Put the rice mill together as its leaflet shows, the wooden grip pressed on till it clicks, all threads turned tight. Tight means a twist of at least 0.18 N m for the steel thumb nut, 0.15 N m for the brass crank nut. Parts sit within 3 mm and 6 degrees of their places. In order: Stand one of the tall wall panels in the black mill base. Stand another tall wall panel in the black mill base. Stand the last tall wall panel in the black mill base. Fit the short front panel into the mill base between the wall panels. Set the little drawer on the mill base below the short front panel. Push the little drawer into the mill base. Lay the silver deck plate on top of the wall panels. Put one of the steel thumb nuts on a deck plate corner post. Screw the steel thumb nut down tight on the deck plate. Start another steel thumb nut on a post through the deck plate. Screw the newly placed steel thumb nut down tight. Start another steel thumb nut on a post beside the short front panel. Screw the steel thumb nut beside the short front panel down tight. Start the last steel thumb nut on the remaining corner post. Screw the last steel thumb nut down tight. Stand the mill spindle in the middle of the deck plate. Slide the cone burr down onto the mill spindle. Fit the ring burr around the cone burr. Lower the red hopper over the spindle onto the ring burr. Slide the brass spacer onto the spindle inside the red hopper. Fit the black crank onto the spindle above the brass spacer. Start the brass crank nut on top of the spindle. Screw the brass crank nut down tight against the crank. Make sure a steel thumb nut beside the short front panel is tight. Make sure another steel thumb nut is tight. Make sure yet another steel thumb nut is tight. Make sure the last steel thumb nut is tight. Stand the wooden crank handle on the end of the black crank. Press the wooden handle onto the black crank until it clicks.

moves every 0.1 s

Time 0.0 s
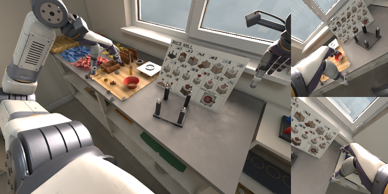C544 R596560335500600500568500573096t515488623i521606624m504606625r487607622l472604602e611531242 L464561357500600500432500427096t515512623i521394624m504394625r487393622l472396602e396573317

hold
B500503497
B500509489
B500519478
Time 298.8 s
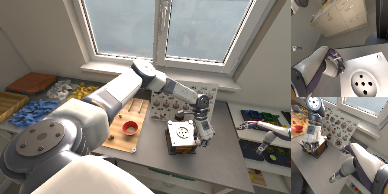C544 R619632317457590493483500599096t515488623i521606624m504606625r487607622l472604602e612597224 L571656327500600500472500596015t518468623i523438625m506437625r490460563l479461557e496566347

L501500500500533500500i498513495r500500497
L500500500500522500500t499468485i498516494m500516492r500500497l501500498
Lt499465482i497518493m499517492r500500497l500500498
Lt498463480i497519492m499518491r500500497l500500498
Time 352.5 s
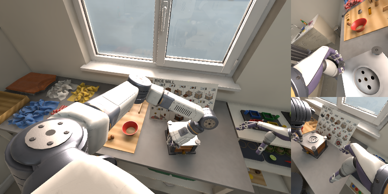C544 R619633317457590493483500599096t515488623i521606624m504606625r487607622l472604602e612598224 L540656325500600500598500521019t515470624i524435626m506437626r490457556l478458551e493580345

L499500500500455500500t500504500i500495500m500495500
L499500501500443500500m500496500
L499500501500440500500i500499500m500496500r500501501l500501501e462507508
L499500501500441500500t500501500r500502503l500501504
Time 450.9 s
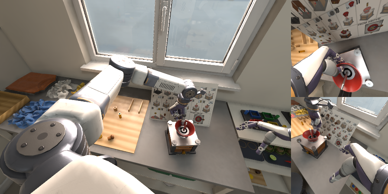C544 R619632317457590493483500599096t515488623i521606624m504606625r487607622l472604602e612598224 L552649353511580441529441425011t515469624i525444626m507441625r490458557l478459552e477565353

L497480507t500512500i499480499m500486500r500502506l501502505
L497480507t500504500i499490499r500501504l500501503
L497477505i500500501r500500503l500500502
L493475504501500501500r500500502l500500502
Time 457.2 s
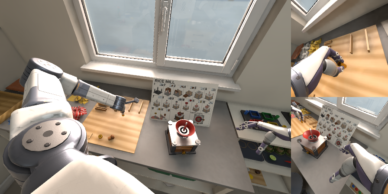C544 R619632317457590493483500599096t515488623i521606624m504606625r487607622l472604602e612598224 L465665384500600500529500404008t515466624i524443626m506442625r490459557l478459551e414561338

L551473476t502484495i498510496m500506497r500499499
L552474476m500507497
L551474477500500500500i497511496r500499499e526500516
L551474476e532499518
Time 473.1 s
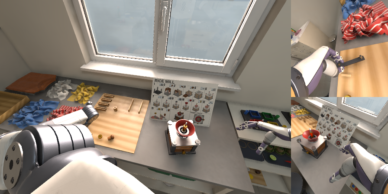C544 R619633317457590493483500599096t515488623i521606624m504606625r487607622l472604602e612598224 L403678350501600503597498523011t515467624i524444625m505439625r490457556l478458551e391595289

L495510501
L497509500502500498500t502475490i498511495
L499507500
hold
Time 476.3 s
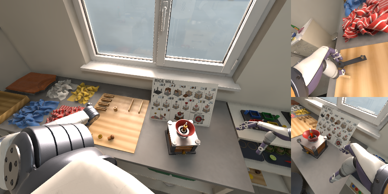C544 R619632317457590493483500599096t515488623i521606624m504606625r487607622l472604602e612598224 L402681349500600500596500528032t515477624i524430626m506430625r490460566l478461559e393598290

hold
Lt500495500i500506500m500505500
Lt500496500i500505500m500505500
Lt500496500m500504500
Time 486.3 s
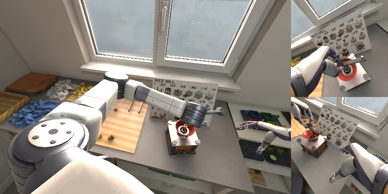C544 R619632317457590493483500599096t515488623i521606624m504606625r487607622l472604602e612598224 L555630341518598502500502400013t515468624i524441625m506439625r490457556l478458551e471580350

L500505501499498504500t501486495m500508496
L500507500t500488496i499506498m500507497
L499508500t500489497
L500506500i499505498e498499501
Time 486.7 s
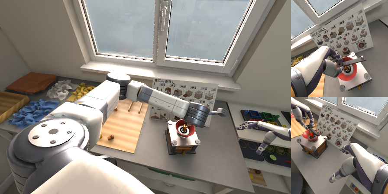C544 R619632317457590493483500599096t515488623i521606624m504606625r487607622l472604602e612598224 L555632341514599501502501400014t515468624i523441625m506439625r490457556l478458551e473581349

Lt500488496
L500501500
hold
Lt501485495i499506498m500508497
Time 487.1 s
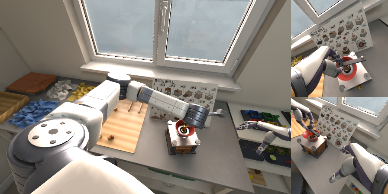C544 R619633317457590493483500599096t515488623i521606624m504606625r487607622l472604602e612598224 L555634341514599501502501400014t515469624i523441625m505439625r490457556l478458551e473581349

Lt501483494i499508497m500509496
L500500500t501481494m500510496
L500503500t501482494
L500506500
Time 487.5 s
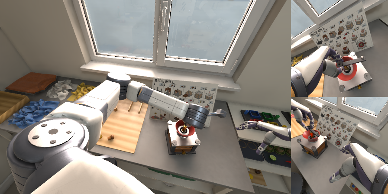C544 R619633317457590493483500599096t515488623i521606624m504606625r487607622l472604602e612598224 L555634341514599501502501400013t515468624i524441625m506439625r490457556l478458551e473581349

L500508500
L500506500
Lt501483495i498506498m500509497
L499505500
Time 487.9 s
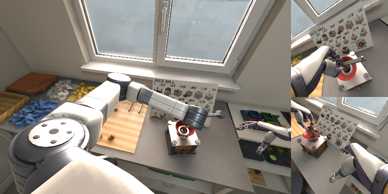C544 R619632317457590493483500599096t515488623i521606624m504606625r487607622l472604602e612598224 L555635342515599502502501400013t515468624i523441625m506439625r490457556l478458551e473582350

hold
hold
L500501500t500485495m500508497
L500497500i499506498
L500493500t500486495
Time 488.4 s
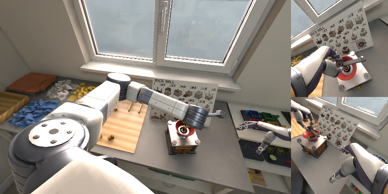C544 R619633317457590493483500599096t515488623i521606624m504606625r487607622l472604602e612598224 L555635341514599501502501400013t515468624i523441625m506439625r490457556l478458551e473581349

L500489500
L500487500
L500488499t501485495
L500492500t501483494m500509496
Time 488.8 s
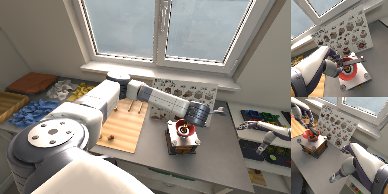C544 R619632317457590493483500599096t515488623i521606624m504606625r487607622l472604602e612598224 L555631341514599501502501400013t515468624i523441625m506439625r490457556l478458551e473580350

Li499507497
Lm500510496
Lt501483494
Lt501481494i498508498
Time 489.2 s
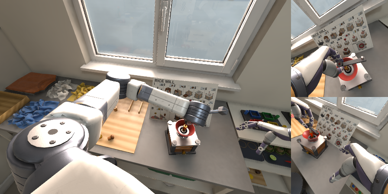C544 R619632317457590493483500599096t515488623i521606624m504606625r487607622l472604602e612598224 L555630341514599501502501400013t515468624i524441625m506438625r490457556l478458551e473580350

L499500499501501497500t501480493i498508497m500511495
L499500499501503493500
L498501499502504490500t501482494i499508497m500510496
L498501499502504490500t501483494i499507498
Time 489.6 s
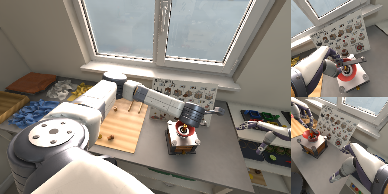C544 R619632317457590493483500599096t515488623i521606624m504606625r487607622l472604602e612598224 L555630341523597503499503400013t515468624i524441625m507438625r490457556l478458551e469580350

L498501498501503492500t501484495i499506498m499509496
Lt501485495
L500500499500501498500t501486495
Lt501486496i499505499m500508497
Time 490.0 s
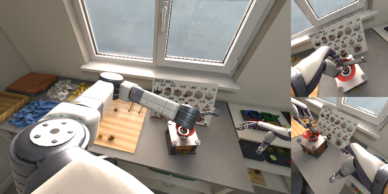C544 R619632317457590493483500599096t515488623i521606624m504606625r487607622l472604602e612598224 L555630341529596502497504400013t515468624i524441625m506438625r490457556l478458551e465581350

L500500500
Lt501483494i498507497m500509496
L500500500500498501500t501484494i498506497e505497501
L500501501500497502500t501486496i499505498m499507497
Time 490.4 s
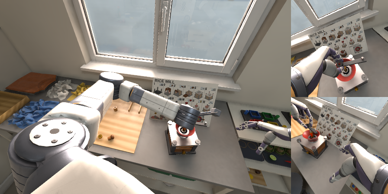C544 R619632317457590493483500599096t515488623i521606624m504606625r487607622l472604602e612598224 L555630341528596503498504400013t515468624i523441625m507438625r490457556l478458551e466581350

L501503501m499509497
L501505500t501482494i499508498m499511496
L500507499
L499507500t501483495i498507498m500510496
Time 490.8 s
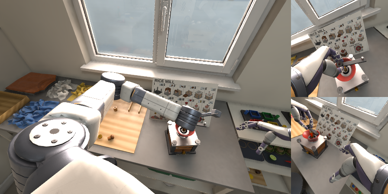C544 R619632317457590493483500599096t515488623i521606624m504606625r487607622l472604602e612598224 L555632341527596503499504400013t515468624i524442625m506439625r490457556l478458551e467581350

Lt501486495i498505498m500508497
Lt501488496i499504498m500507497
Lt501490497m500506498
hold
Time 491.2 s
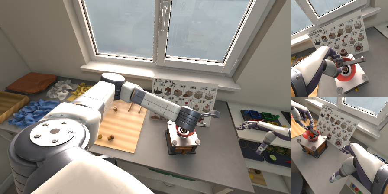C544 R619632317457590493483500599096t515488623i521606624m504606625r487607622l472604602e612598224 L555633341527596503499504400013t515468624i524441625m506438625r490457556l478458551e467582350

Lt501487496m500508497
L500501499t501485495i499506498m500509496
L500504499
L500507499
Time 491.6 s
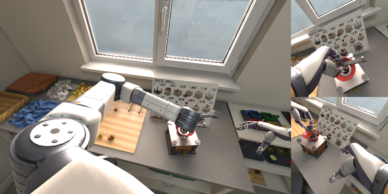C544 R619632317457590493483500599096t515488623i521606624m504606625r487607622l472604602e612598224 L555634341527596503499504400013t515468624i524441625m506439625r490457556l478458551e467582350

L500508500t501484495i498506498
L500506500
Lt501483494m500509496
Lt501482494i499507498
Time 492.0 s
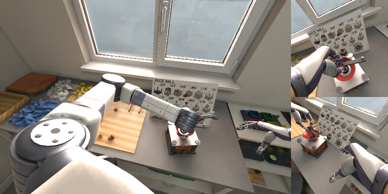C544 R619632317457590493483500599096t515488623i521606624m504606625r487607622l472604602e612598224 L555635341527596504499504400013t515468624i523441625m506439624r490457556l478458551e467583350

Lt501481493i499508497m500510496
L500504500t501480493i498509497m500511496
hold
L500500500
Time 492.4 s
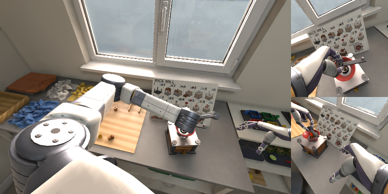C544 R619632317457590493483500599096t515488623i521606624m504606625r487607622l472604602e612598224 L555635341527596504499504400013t515468624i523441625m506438624r490457556l478458551e467583349

L500496500
L500492500500500500500
L500489500t501482494i499508497m499511496
L500487500t501483494i499507497m499510496
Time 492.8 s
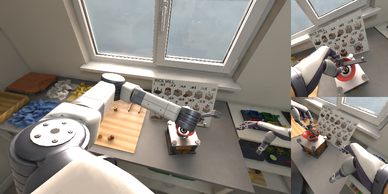C544 R619632317457590493483500599096t515488623i521606624m504606625r487607622l472604602e612598224 L555632341527596504499504400013t515468624i524441625m506438625r490457556l478458551e467582349

L500488499t501484495i499506498
L500492499t501485495m500509496
hold
Lt501486495
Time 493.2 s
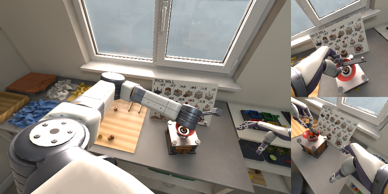C544 R619632317457590493483500599096t515488623i521606624m504606625r487607622l472604602e612598224 L555630341527596504499504400013t515468624i524441625m506438625r490457556l478458551e467581350

Lm500509497
Lt501485495
L500500500500498501500t501483494i498507497m500510496
L500500500499494501500t501482494e510499499
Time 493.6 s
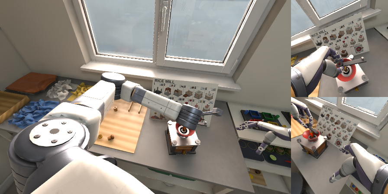C544 R619632317457590493483500599096t515488623i521606624m504606625r487607622l472604602e612598224 L555630341526596504501504400013t515468624i523441625m506438625r490457556l478458551e467581350

L500500500499489502500
L501500501498485503500
L501501500498485504500t502481493m499511495
L501501500498488503500i499508497
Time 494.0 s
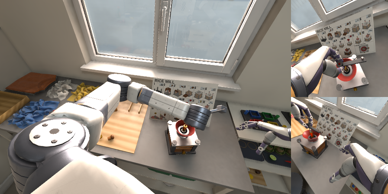C544 R619633317457590493483500599096t515488623i521606624m504606625r487607622l472604602e612598224 L555630341522597506518502402013t515468623i523441625m506439625r490457556l478458551e473582349

L500503500499492502500t502480493
L500505501m500512495
L499508500
L499509500
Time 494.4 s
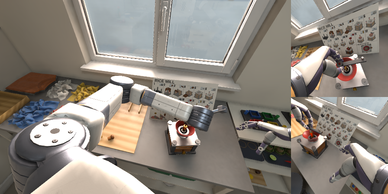C544 R619632317457590493483500599096t515488623i521606624m504606625r487607622l472604602e612598224 L555632341520598506523502403013t515468624i524442625m506439625r490457556l478458551e476584348

L500506500
L500503500t501481494i498507498m499511496
hold
Lt501482494m499510496
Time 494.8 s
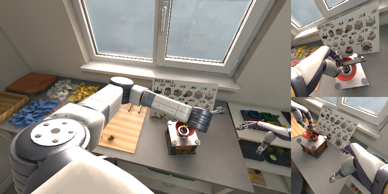C544 R619632317457590493483500599096t515488623i521606624m504606625r487607622l472604602e612598224 L555634341520598506523502403013t515467624i523441625m506438625r490457556l478458551e476585348

Lt501484495i499507498m500509496
L500500500t501487496i499506498m500508497
L500502500t501489496i499505498m500507497
L500505500i499504498
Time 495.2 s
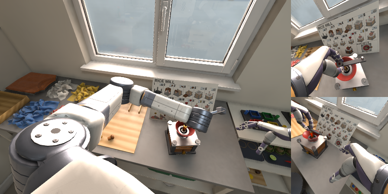C544 R619632317457590493483500599096t515488623i521606624m504606625r487607622l472604602e612598224 L555634341520598506523502403013t515468624i523441625m506438625r490457556l478458551e476585347

L500507500t500490497i499504499
L500507500t501486495i499506498m500509496
L500506499t501479492i498509497m500512495
Lt501477492i498509497
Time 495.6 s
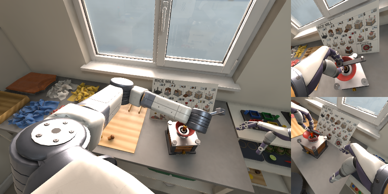C544 R619632317457590493483500599096t515488623i521606624m504606625r487607622l472604602e612598224 L555635342521598507523502403012t515468623i523441625m506439624r490457556l478458551e476586348

Lt502476491i498510497m500513495
Lt502475490i498511496
Lt501477491i499510496
L500503499t501480493i499508497m499510496
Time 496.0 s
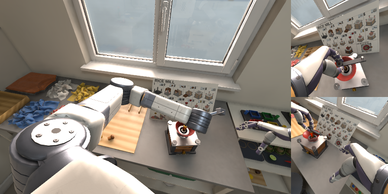C544 R619632317457590493483500599096t515488623i521606624m504606625r487607622l472604602e612598224 L555635341521598507523502403012t515467623i524442625m506439624r490457556l478458551e476586347

L500499500t500482493i499507497e501496501
L500495500t500483495i498506498m500509497e502494502
L500491500t500485495
L500488499i499506498
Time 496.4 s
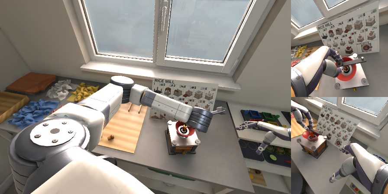C544 R618633317457590493483500599096t515488623i521606624m504606625r487607622l472604602e612598224 L555634341520598506523502403013t515468624i523441625m506438625r490457556l478458551e476584348

L500487500t500486496i499506498m500508497
L499490500t500487496i499505498
hold
Lt500488496
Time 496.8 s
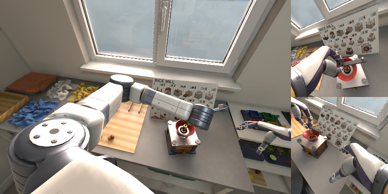C544 R619632317457590493483500599096t515488623i521606624m504606625r487607622l472604602e612598224 L555630341520598506523502403013t515468624i524441625m507438625r490457556l478458551e476583348

hold
Lt501486495m499509496
L500500500500501500500t501484495i499506498m499510496
L500500500500504501500t501482494i499507498
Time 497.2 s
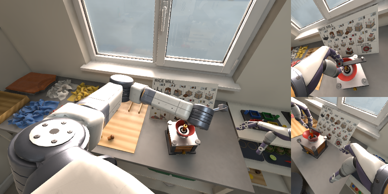C544 R619632317457590493483500599096t515488623i521606624m504606625r487607622l472604602e612598224 L555630341520598506522502403013t515468624i524441625m506438625r490457556l478458551e476583348

L500500500500509501500t501480493i499508497m500511495
L500499500500514501500
L500499501500518500500t501481493
L500499501500519500500t501482494i498506498
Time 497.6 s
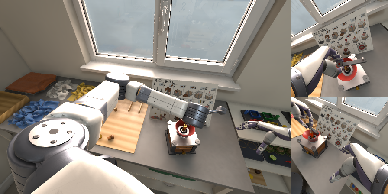C544 R619632317457590493483500599096t515488623i521606624m504606625r487607622l472604602e612598224 L555630341520598502504502400013t515468624i524442625m506438625r490457556l478458551e472581349

L500500501500519501500e482489505
L500500501500516501500t501483494m499510496
L501501500500512501500t501484494i499506498
L501504500500507500500t501484495
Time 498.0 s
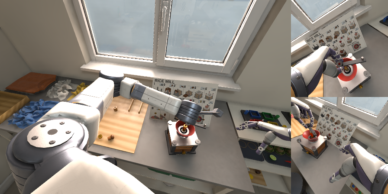C544 R619632317457590493483500599096t515488623i521606624m504606625r487607622l472604602e612598224 L555630341518598499484502401013t515468624i524441625m506438625r490457556l478458551e466578351

L500506500t501485495i499505498
L499508501t501484495i499506498
L500508501
L500505500
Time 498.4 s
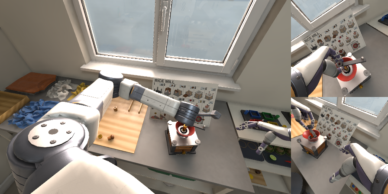C544 R619632317457590493483500599096t515488623i521606624m504606625r487607622l472604602e612598224 L555633341519598499483502402013t515468624i524441625m506438625r490457556l478458551e465579351

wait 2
L500500500
hold
L500502500t501485495i499505498m500509496
L500504500
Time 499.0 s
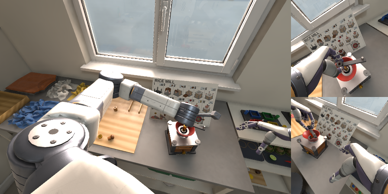C544 R619632317457590493483500599096t515488623i521606624m504606625r487607622l472604602e612598224 L555634341519598499483502402013t515468624i524441625m506438625r490457556l478458551e465579351

L500507500
L500507500
L500506500t501483494i498506498m500510496
Lt501481494i498507498m500511496
